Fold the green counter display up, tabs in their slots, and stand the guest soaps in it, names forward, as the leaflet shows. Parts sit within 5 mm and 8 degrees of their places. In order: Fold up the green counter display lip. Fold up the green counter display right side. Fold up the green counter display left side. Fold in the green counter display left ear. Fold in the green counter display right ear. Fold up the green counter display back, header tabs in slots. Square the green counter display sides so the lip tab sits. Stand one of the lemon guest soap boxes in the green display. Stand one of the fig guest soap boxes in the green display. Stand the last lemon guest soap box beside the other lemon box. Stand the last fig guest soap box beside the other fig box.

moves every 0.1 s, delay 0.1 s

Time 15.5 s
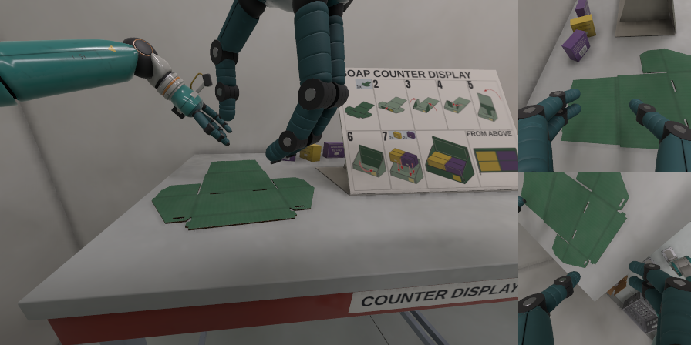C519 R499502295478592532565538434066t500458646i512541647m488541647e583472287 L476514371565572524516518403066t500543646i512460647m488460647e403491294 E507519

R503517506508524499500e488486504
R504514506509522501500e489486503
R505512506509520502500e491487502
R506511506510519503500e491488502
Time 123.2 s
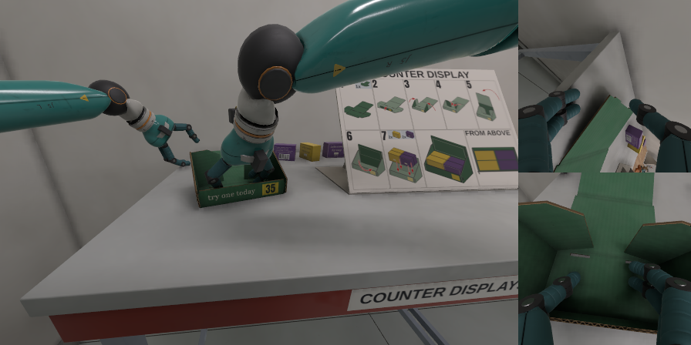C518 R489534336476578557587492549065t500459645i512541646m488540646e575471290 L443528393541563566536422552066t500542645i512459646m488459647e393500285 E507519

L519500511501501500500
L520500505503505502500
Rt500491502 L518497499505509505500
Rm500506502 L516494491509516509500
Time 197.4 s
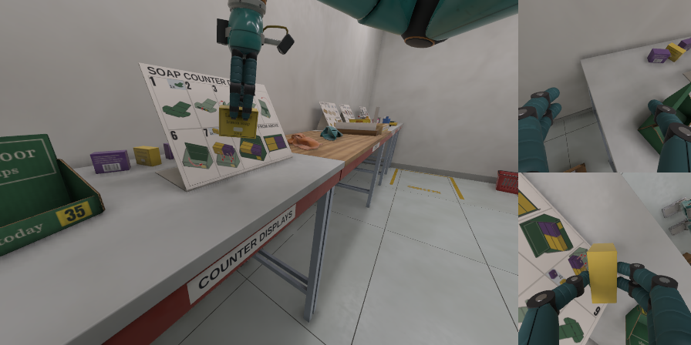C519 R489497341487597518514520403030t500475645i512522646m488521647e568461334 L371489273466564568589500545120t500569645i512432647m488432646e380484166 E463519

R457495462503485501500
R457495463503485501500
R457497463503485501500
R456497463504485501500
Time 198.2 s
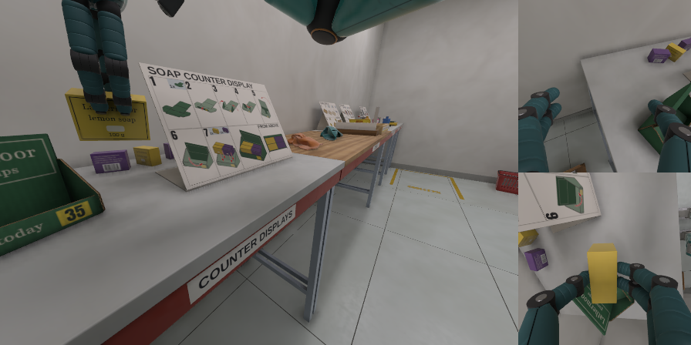C519 R451494309476595520554530422030t500475645i512522646m488521647e528460332 L371489273465564568589500545120t500569645i512432647m488432646e380484166 E463519

R456504466505480502500
R460507470505479502500
R465509476505480502500
R471513483504483502500
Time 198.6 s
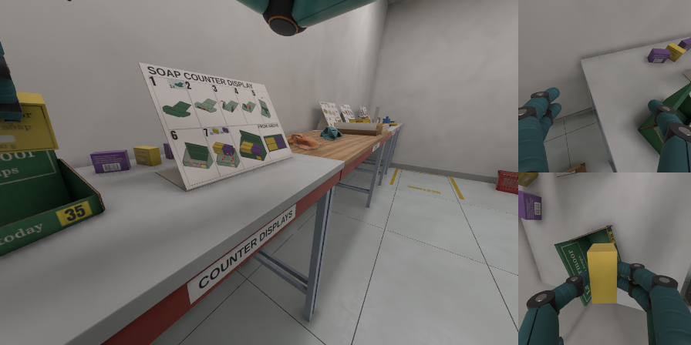C519 R432496295469593519574536443030t500475645i512522646m488521647e511460324 L371489273466564568589500545120t500569645i512432647m488432646e380484166 E463519

R476516489503486501500
R486512495502492501500
hold
hold
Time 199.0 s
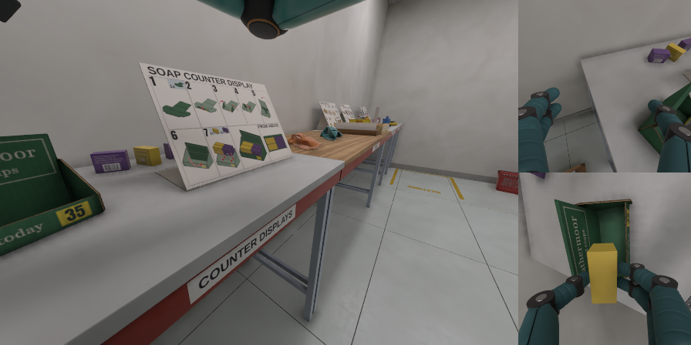C519 R422502290464592517583539461030t500475645i512522646m488521647e504463320 L371489273466564568589499545120t500569645i512432647m488432646e380484166 E463519

R501499500
E501500
E515501
E541501
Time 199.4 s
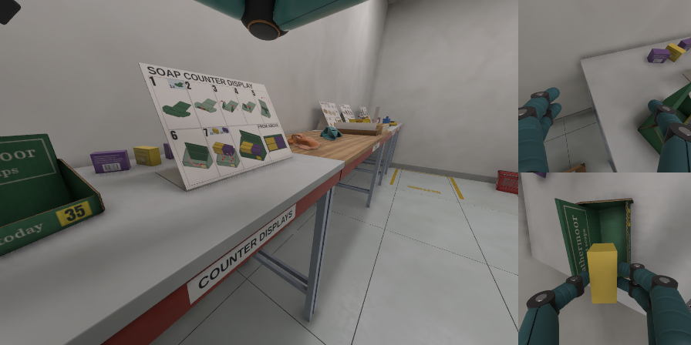C519 R422502290464592517583540461030t500475645i512522646m488521647e504463320 L371489273466564568589499545120t500569645i512432647m488432646e380484166 E463519

E575502
E607503
E631504
E646504
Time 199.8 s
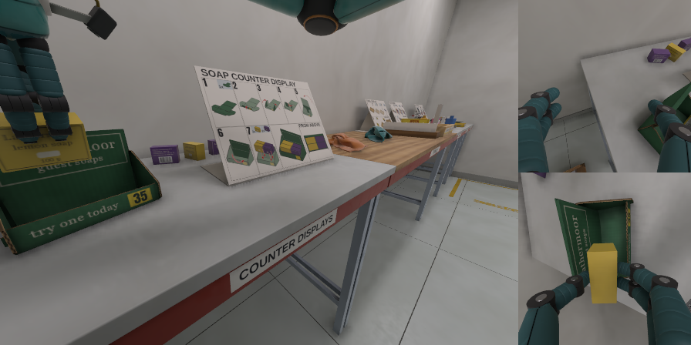C519 R440502307469592526570540441030t500475645i512522646m488521647e528463316 L387488304484564575598499521120t500569645i512432647m488432646e368483198 E478519

E648504
E639503
E619503
E589502
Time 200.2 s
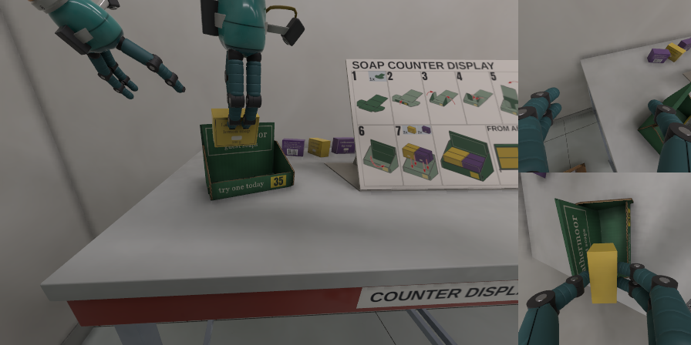C520 R498501327490592539522540411030t500475645i512522646m488521647e575463283 L453488356531564570592499460120t500569645i512432647m488432646e376483281 E513520

E554501
hold
hold
hold
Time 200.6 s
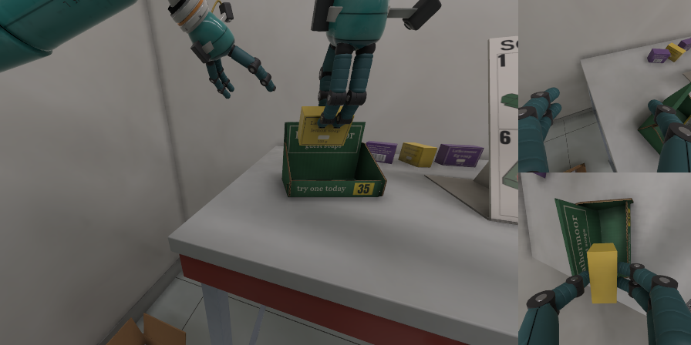C520 R529501323502592540495540409030t500475645i512522646m488521647e588462258 L494488364551564557575499434120t500569645i512432647m488432646e398483315 E531521

hold
hold
Ri500489496m500488497
R499501500
R499511502500497500500
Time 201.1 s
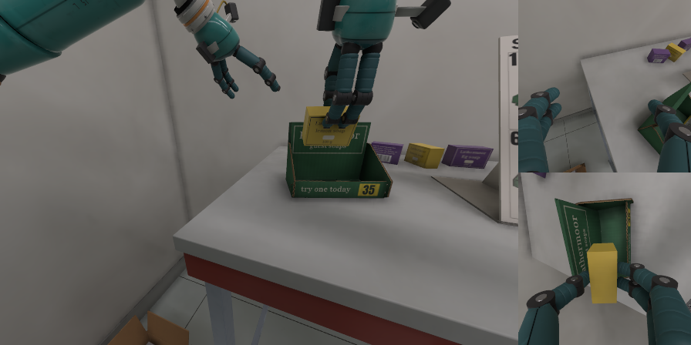C520 R530501323502592540494540409030t500475645i512522646m488521647e588462257 L495488364551564557575499433120t500569645i512432647m488432646e399483316 E532521

R498521504500495500500
R498525505500496500500
R498522506500497500500
R499519507
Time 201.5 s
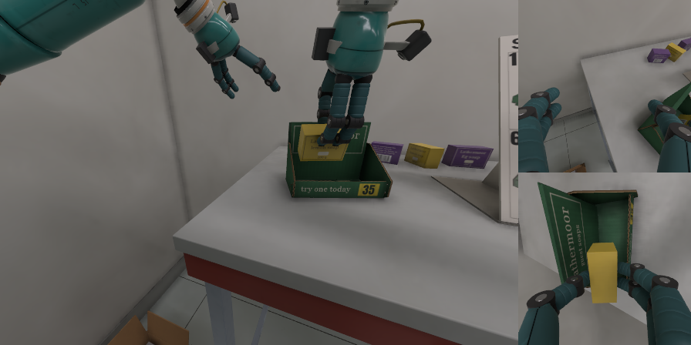C520 R529509324500592540499540408030t500475645i512522646m488521647e588467257 L495488364551564557575499433120t500569645i512432647m488432646e399483316 E532521

R499517508
R498517506
R498516505
R498514504
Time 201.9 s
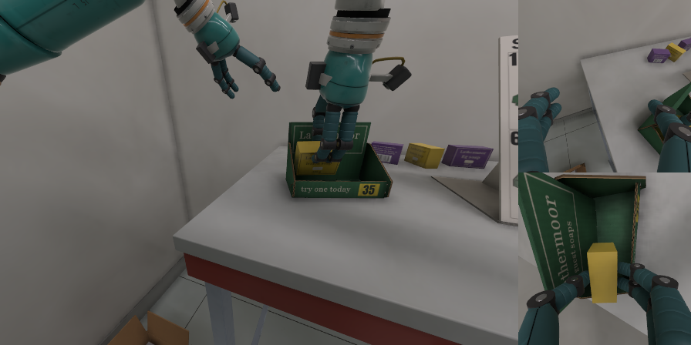C520 R528517327500592540499540408030t500475645i512522646m488521647e587471258 L495488364551564557575499433120t500569645i512432647m488432646e399483316 E532521

R497512504
R498508502
hold
hold
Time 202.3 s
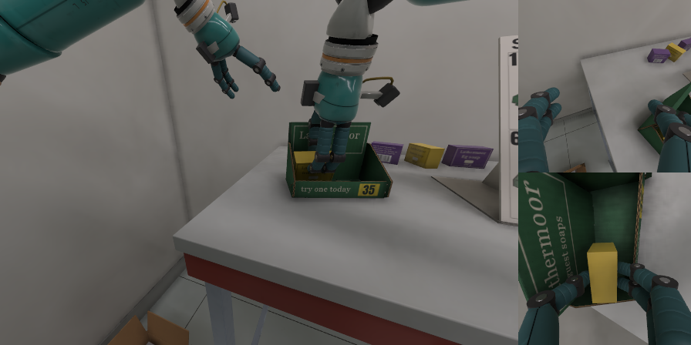C520 R527522329500592540499540408030t500475645i512522646m488521647e586474258 L495488364551564557575499433120t500569645i512432647m488432646e399483316 E532521

hold
R500500500
R500502500
R500504500
R500505500
R500505500
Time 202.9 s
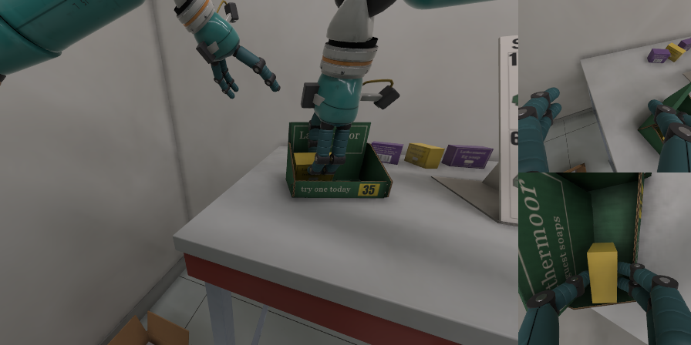C520 R527523329500592540499540408030t500475645i512522646m488521647e586475258 L495488364551564557575499433120t500569645i512432647m488432646e399483316 E532521

R500505500
R500505500
R500499500
hold
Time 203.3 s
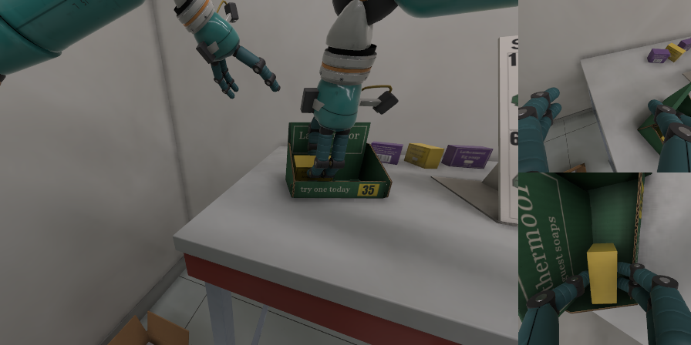C520 R527524329500592540499540409030t500475645i512522646m488521647e586475258 L495488364551564557575500433120t500569645i512432647m488432646e399483317 E532521

hold
hold
hold
hold
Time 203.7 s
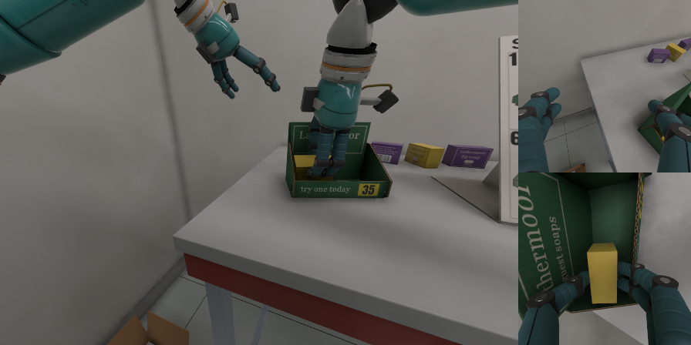C520 R527524329500592540499540408030t500475645i512522646m488521647e586475258 L495488364551564557575499433120t500569645i512432647m488432646e399483317 E532521

R500500500t500508498i500494499m500494499
Rt500499500i500499500m500499500
Rt500498500i500501500m500501500
Rt500497500i500503500m500503500
Rt500497500i500504500m500504500
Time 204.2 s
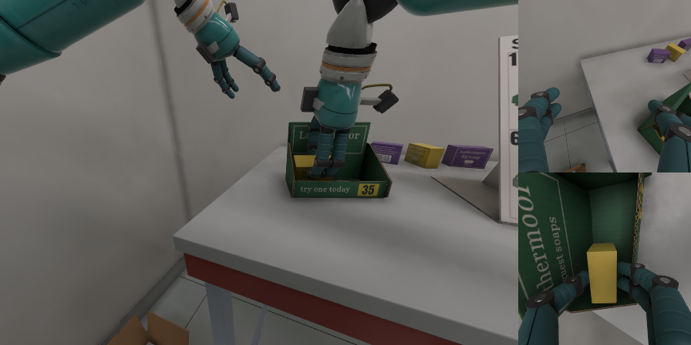C520 R527524329500592540499540408033t500473646i512523647m488522647e586475258 L495488364551564557575499433120t500569645i512432647m488432646e399483316 E532521

Rt500496500i500505500m500507500
Rt500497500
Ri500503500m500504499
Rm500501499
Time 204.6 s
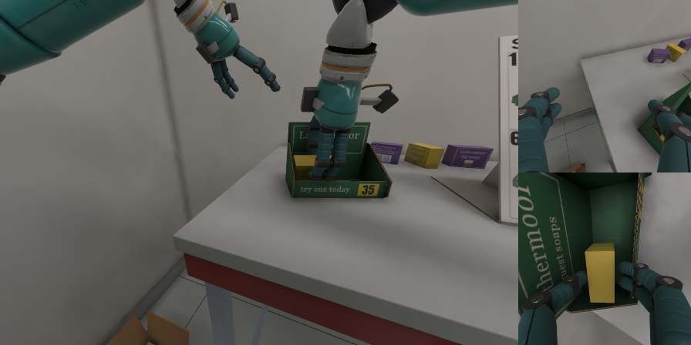C520 R527524329500592540499540408042t500469646i512527647m488528647e586475258 L495488364551564557575499433120t500569645i512432647m488432646e399483316 E532521

hold
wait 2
R500496500
R500492500
R500487498
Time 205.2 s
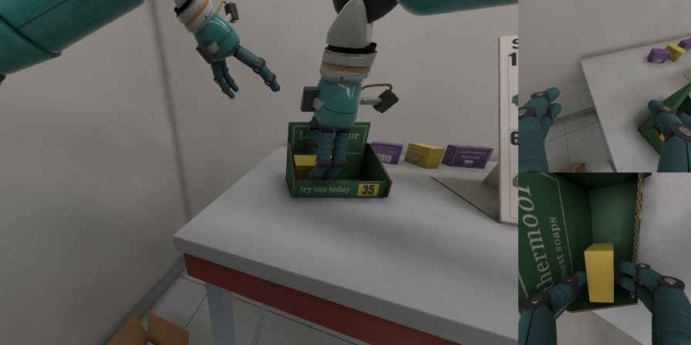C520 R527523329500592540499540408044t500468646i512529647m488529647e586475258 L495488364551564557575499433120t500569645i512432647m488432646e399483316 E532521

R500483494
R501477484t500502500
R503473475
R514475465500499500500
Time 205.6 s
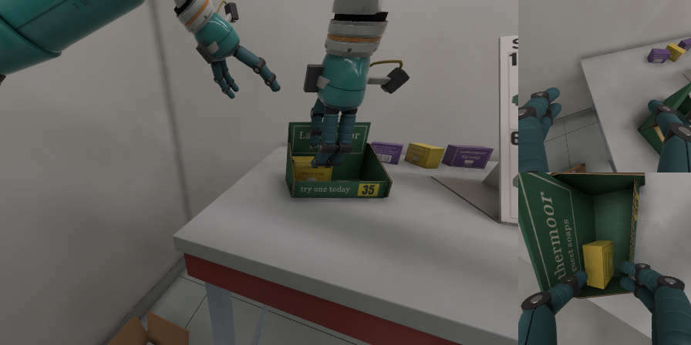C520 R527516325500592540499540408043t500468646i512529647m488529647e587471257 L495488364551564557575499433120t500569645i512432647m488432646e399483316 E532521

R527482458500498499500
R538488458502492495500
R545491463504484490500
R549494468505480487500
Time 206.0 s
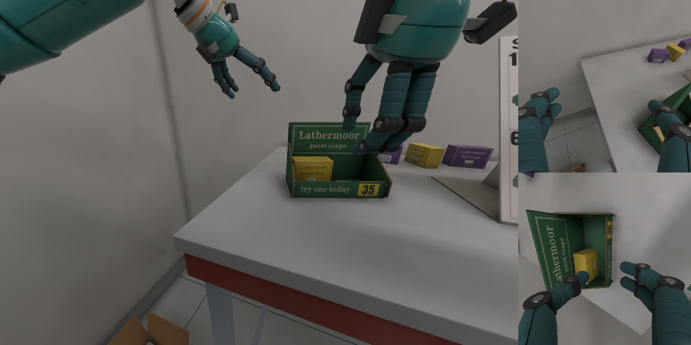C520 R538507309501591542506542410042t500470646i512529647m488529647e601467247 L495488364551564557575499433120t500569645i512432647m488432646e399483316 E532521

R551496471505479486500
R553497473506478486500
R553498475506477486500
R550500478507476485500e525489430
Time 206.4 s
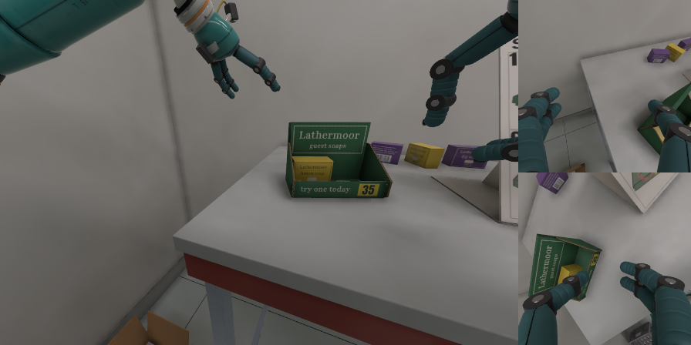C520 R559504297504586551541545421042t500470646i512529647m488529647e618464224 L495488364551564557575499433120t500569645i512432647m488432646e399483316 E532521

R546500482507475484500e517488433
R535502486507475483500
R524504491507476484500
R512503496505485490500
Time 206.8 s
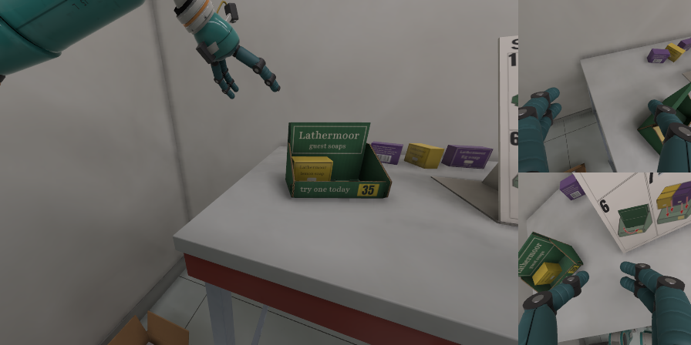C520 R578505289503579561576538447042t500470646i512529647m488529647e626461196 L495488364551564557575499433120t500569645i512432647m488432646e399483316 E532521

hold
R500500501500499500500
hold
R500500500500500500500
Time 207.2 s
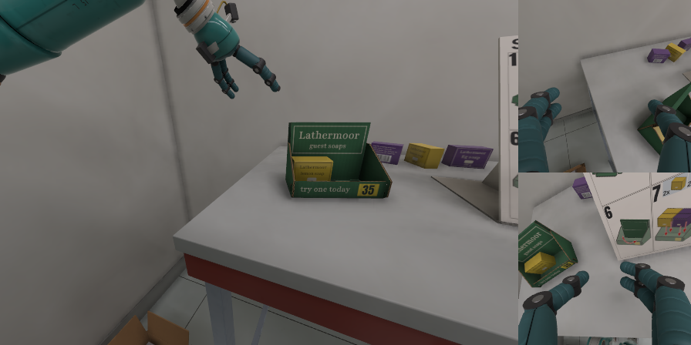C520 R582505288502576564585533459042t500470646i512529647m488529647e626460190 L495488364551564557575499433120t500569645i512432647m488432646e399483316 E532521

L499500501500501501500t500495500i500504500m500505500
L495500504498508506500t500487500i500512500m500513500
L490501509495515511500i500512500
L483502516494518514500t500491500i500512500m500512500
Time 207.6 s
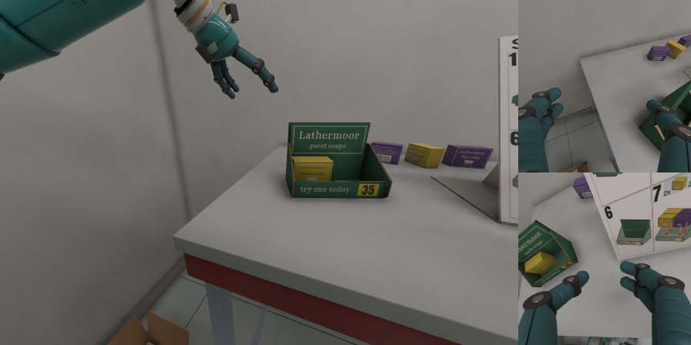C520 R582505288502576564585533459042t500470646i512529647m488529647e626460190 L494488365551567554571502430110t500564646i512436647m488437646e399482317 E532521

L477504521494518514500t500495500i500512500m500513500
L473505524494518513500t500496500i500512500m500513500
L470506526494518513500t500495500i500512500m500513500
L468507528495518514500t500493500i500512500m500505500
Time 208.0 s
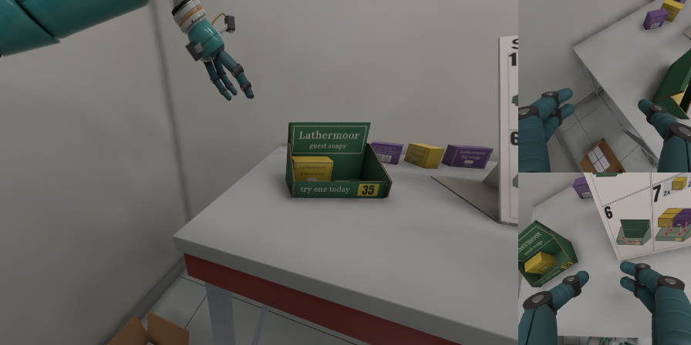C520 R582505288502576564585533459042t500470646i512529647m488529647e626460190 L485490372548581533550506413085t500554646i512451647m488453646e400476318 E532521

L469509528495519514500t500492500i500505500m500505500
L471510526495519514500t500491500i500505500m500504500
L475511522495518514500t500491500
L481512518495518515500t500499500i500503500
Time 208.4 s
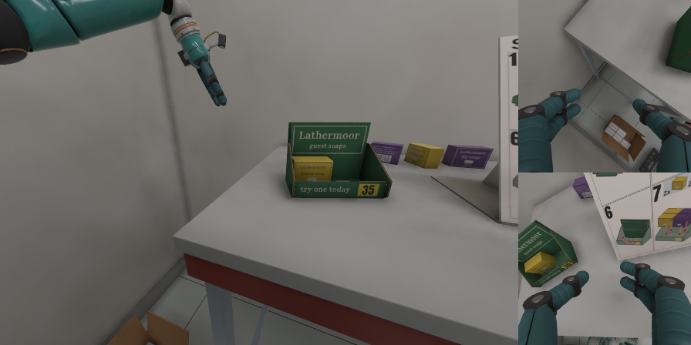C520 R582505288502576564585533459042t500470646i512529647m488529647e626460190 L472494383537592513523505403068t500546646i512460647m488460646e408472323 E532521

L488511512495518514500t500488498i500512498m500512498
L495507506497511509500t500499500i500501500m500501500
L499502502500504504500t500487498i500508499m500509499
Lt500501501i500495501m500495501
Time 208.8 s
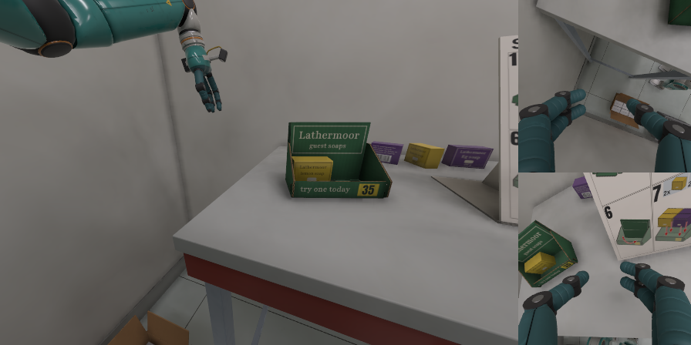C520 R582505288502576564585533459042t500470646i512529647m488529647e626460190 L466498388522598499499499400052t500537645i512468646m488468646e419469328 E532521

hold
R500500500
hold
hold
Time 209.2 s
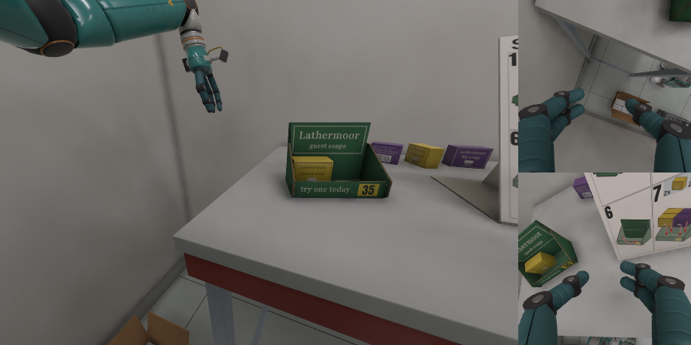C520 R581505288502576564585533459042t500470646i512529647m488529647e626460190 L466498388521598500498500400056t500537646i512464647m488464646e419469328 E532521

B501501494
B503502483
B505504470
B507505458
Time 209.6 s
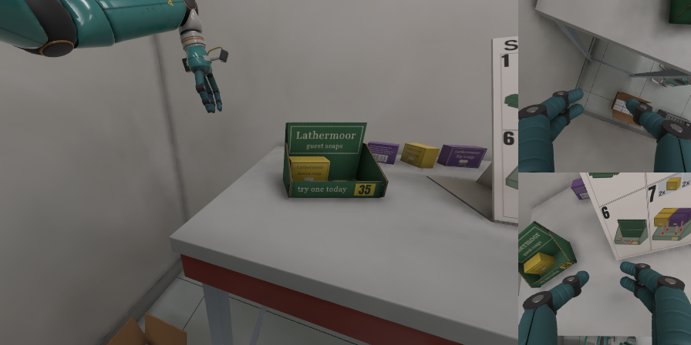C520 R581505288502576565585533459042t500470646i512529647m488529647e626460190 L466498388521598500499500400057t500538646i512464647m488463646e419469328 E532521

B509506448
B510507439
B511508432
B512509426
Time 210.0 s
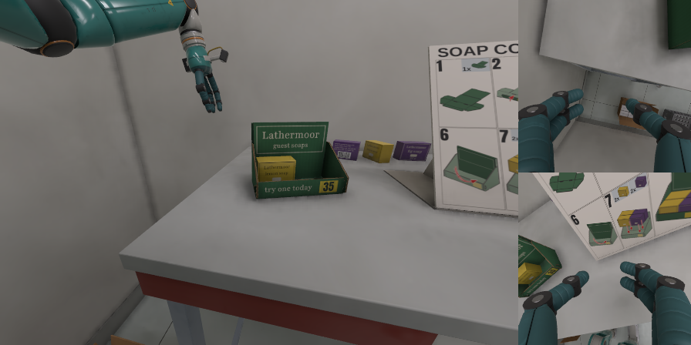C520 R581505288502576565585533459042t500470646i512529647m488529647e626460190 L466498388521598500499500400057t500538646i512464647m488463646e419469328 E532521

B513509424
B514509423
B514509422
B512508426
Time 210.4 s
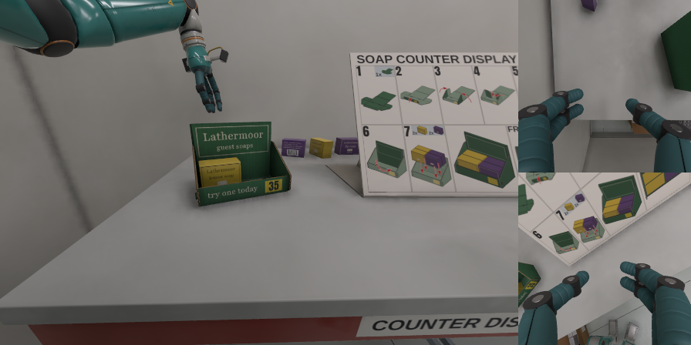C520 R581505288502576565585533459042t500470646i512529647m488529647e626460190 L466498388521598500499500400057t500538646i512464647m488463646e420469328 E532521

B511507431
B510507438
B509507446
B508505456
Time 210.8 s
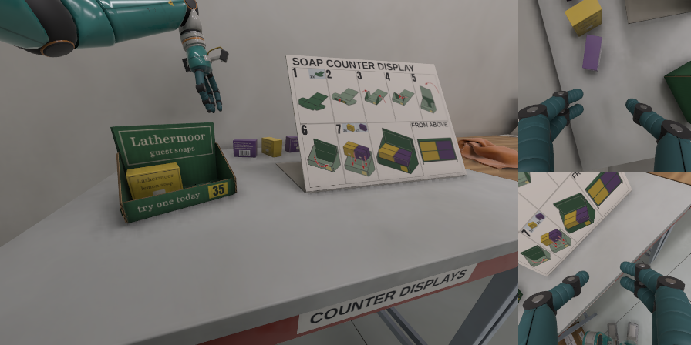C520 R581505288502576565585533459042t500470646i512529647m488529647e626460190 L466498388521598500499500400057t500538646i512464647m488463646e419469328 E532521

B506504467
B503502480
B501501492
hold
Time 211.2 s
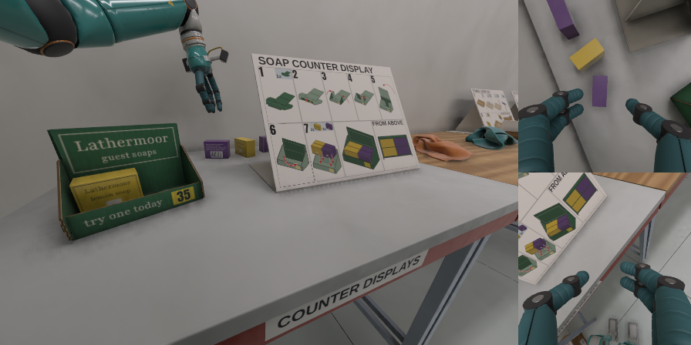C520 R581505288502576564585533459042t500470646i512529647m488529647e626460190 L466498388521598500499500400057t500538646i512464647m488463646e419469328 E532521

L499500500
hold
hold
hold
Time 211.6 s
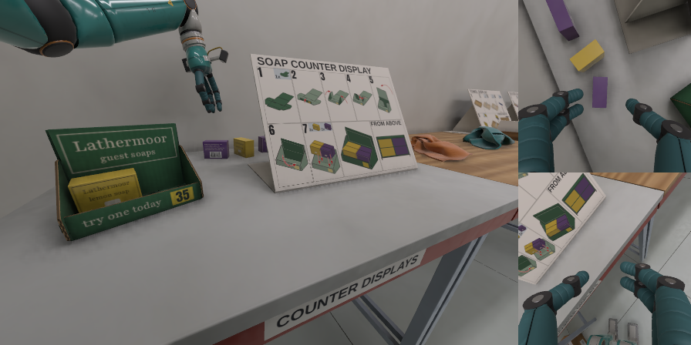C520 R581505288502576564585533459042t500470646i512529647m488529647e626460190 L466498388521598500499500400057t500538646i512464647m488463646e419469328 E532521

hold
L499517503500499498500
L497533505500499495500
L497540506500499495500
L498536505500499496500
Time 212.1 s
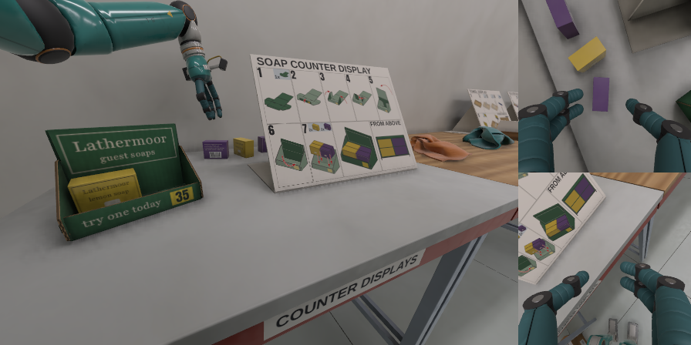C520 R581505288502576564585533459042t500470646i512529647m488529647e626460190 L465505389524597500499500400057t500538646i512463647m488463646e417473327 E532521

L500533502
L500528500
L500523500
L500518500
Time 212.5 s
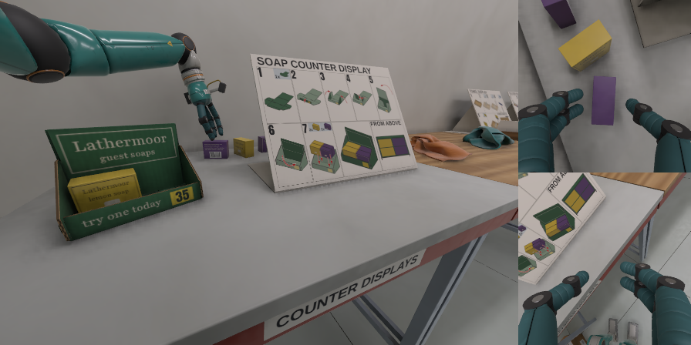C520 R581505288502576564585533459042t500470646i512529647m488529647e626460190 L465519390527596500500500400057t500538646i512463647m488463646e415479325 E532521

L500511500
hold
hold
hold
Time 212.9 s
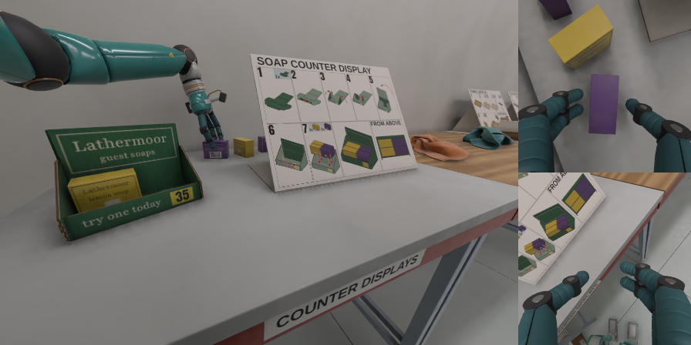C520 R581505288502576564585533459042t500470646i512529647m488529647e626460190 L465524390527596500500500400057t500538646i512463647m488463646e415481325 E532521

Lt500495500i500505500m500505500
hold
Lt500494500i500505500m500505500
Lt500494500i500505500m500505500
Lt500494500i500505500m500505500
Lt500494500i500505500m500505500
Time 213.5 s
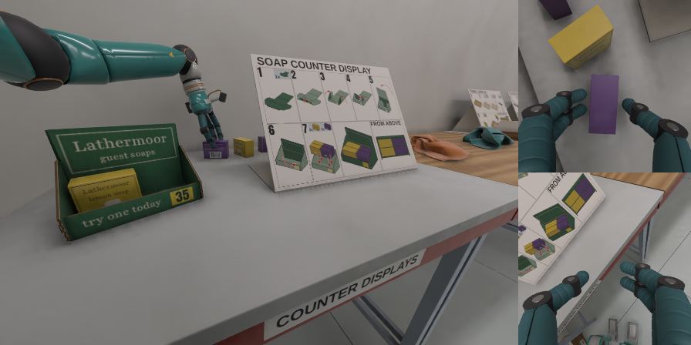C520 R581505288502576564585533459042t500470646i512529647m488529647e626460190 L465524390527596500500500400046t500532646i512468647m488468647e415481325 E532521

Lt500494500i500505500m500505500
Lt500494500i500505500m500505500
Lt500494500i500505500m500505500
Lt500497500i500502500m500501500
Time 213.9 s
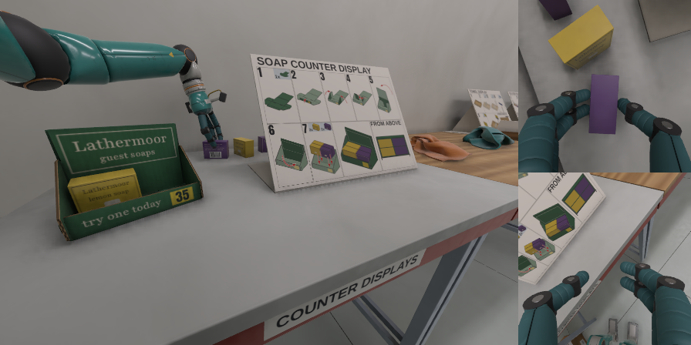C520 R581505288502576564585533459042t500470646i512529647m488529647e626460190 L465524390527596500500500400034t500525646i512474647m488474647e415481325 E532521

Lt500494498i500505499m500504499
Lt500488495i500509497m500508497
Lt500484493i500513496m500512496
hold
Lt500484495m500512497
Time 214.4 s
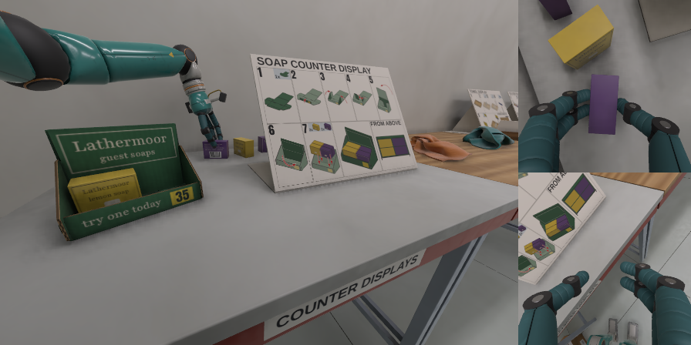C520 R581505288502576564585533459042t500470646i512529647m488529647e626460190 L465524390527596500500500400030t500522645i512475647m488475646e415481325 E532521

Lt500485495i500513496
hold
hold
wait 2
L500489500
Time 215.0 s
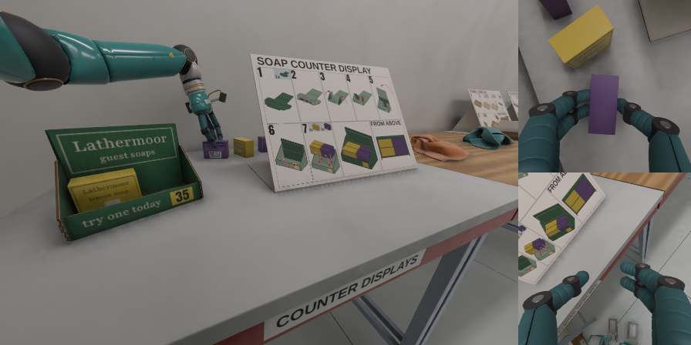C520 R581505288502576564585533459042t500470646i512529647m488529647e626460190 L465524390527596500500500400030t500522645i512475647m488475646e415481325 E532521

L499477499499499500500
L495466494496492502500
L492462487491484505500
L494466486487476508500
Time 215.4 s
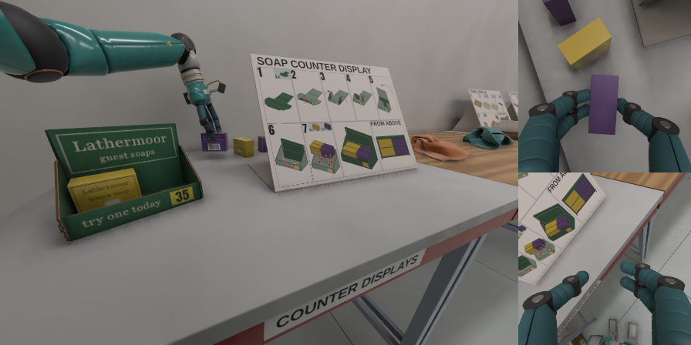C520 R581505288502576564585533459042t500470646i512529647m488529647e626460190 L464516389526597499505497400030t500522645i512475647m488475646e415477325 E532521

L497474488486471510500e513481507
L500480489486469512500e512477504
L500480488487468512500e511472505
L500480486488468513500e509472502
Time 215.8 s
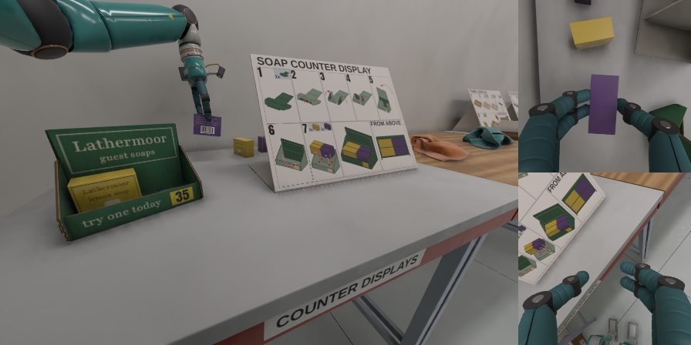C520 R581505288502576564585533459042t500470646i512529647m488529647e626460190 L462504384515598489545483412030t500522645i512475647m488475646e418468327 E532521

L501481485489467514500e509474501
L502481483491468515500e508476500
L503481482493468516500e507476499
L504481480495467516500e504478498
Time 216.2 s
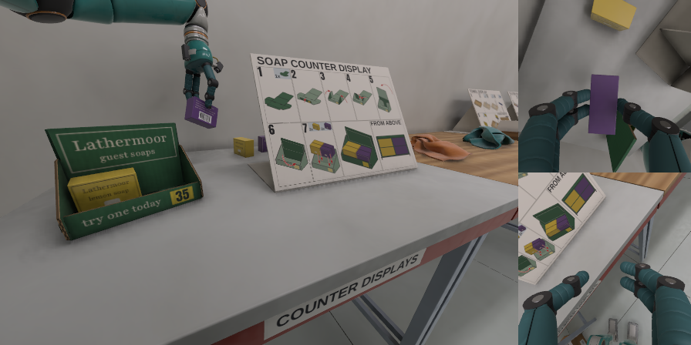C520 R581505288502576564585533459042t500470646i512529647m488529647e626460190 L462496377503598478583485447030t500522645i512475647m488475646e422457328 E532521

L505483477496467517500e502477496
L505484475498468517500e501475496
L506485475500468517500e499475494
Re500500500 L506487473502468517500e499479494
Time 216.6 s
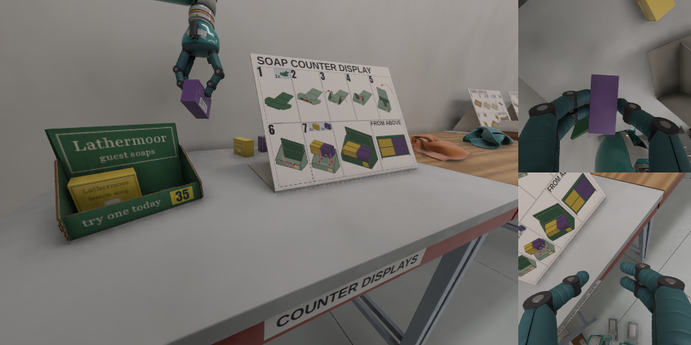C520 R581505288502576564585533459042t500470646i512529647m488529647e626460190 L464488367491596472599507492030t500522645i512476647m488475646e423447326 E532521

L507489473503468518500e500481493
L507491473505468517500e499479492
L507492473507468516500e498480492
L506495473509468516500e498486494
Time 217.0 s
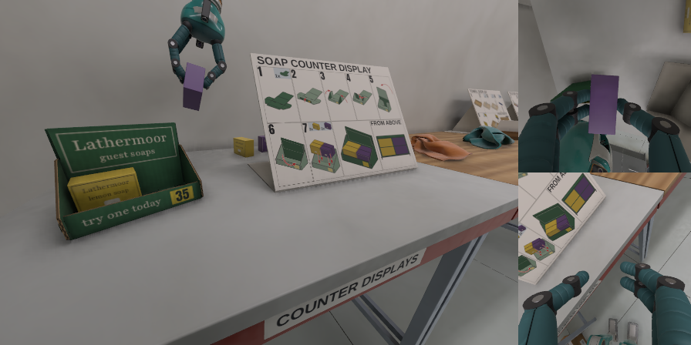C520 R581505288502576564585533459042t500470646i512529647m488529647e626460190 L466483356481594471587530539030t500522645i512476647m488475646e422438323 E532521

L506497474510468515500e497491495
L506498474512468514500e496492495
L506499473513468514500e497491495
L505502472514469513500
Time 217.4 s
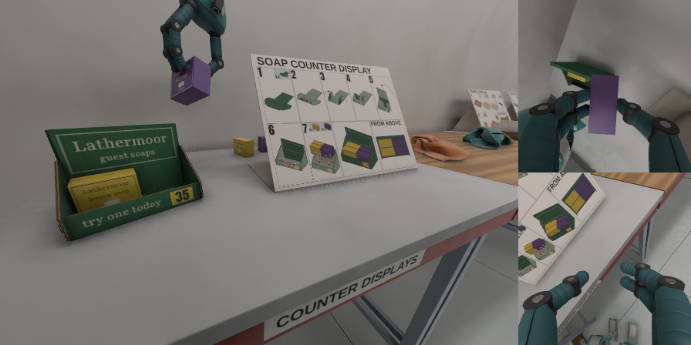C520 R581505288502576564585533459042t500470646i512529647m488529647e626460190 L469482343472593477546534582030t500522645i512476647m488475646e420432320 E532521

L505503472516469512500
L505506472518470512500
L504507472519470511500
L503510472520471509500
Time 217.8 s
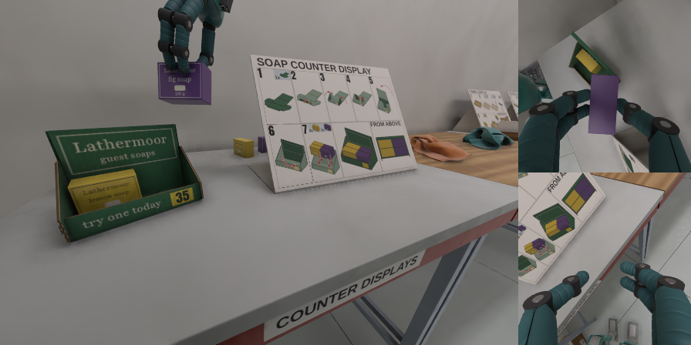C520 R581506288502576564585533459042t500470646i512529647m488529647e626460190 L471484331464592486501515599030t500522645i512476647m488475646e420429319 E532521

L502512472521471508500
L500514474522472506500e506490496
L498516477523473505500
L496518479521475503500
